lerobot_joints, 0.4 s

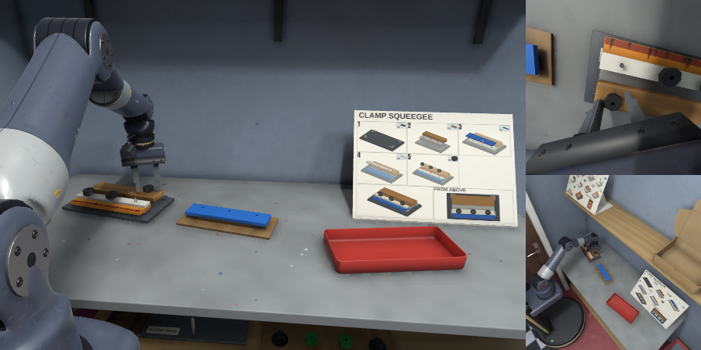R joints -9 67 44 0 69 -9, 678 100 57, 0 -1 -100, -32 95 -1, 40. Torso joints 528. Base. Camera -174 -291 458, 92 7 -38, 8 -100 1
{"j1.pos": -9.2, "j2.pos": 67.2, "j3.pos": 44.2, "j4.pos": -0.4, "j5.pos": 68.8, "j6.pos": -9.1, "grip.pos": 37, "t1.pos": 527.6, "forward.pos": 0.0, "left.pos": 0.0, "turn_left.pos": 0.0}

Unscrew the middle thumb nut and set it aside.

{"j1.pos": -10.5, "j2.pos": 64.4, "j3.pos": 45.6, "j4.pos": -0.4, "j5.pos": 70.1, "j6.pos": 12.9, "grip.pos": 37, "t1.pos": 527.5, "forward.pos": -0.1, "left.pos": -0.1, "turn_left.pos": 0.0}
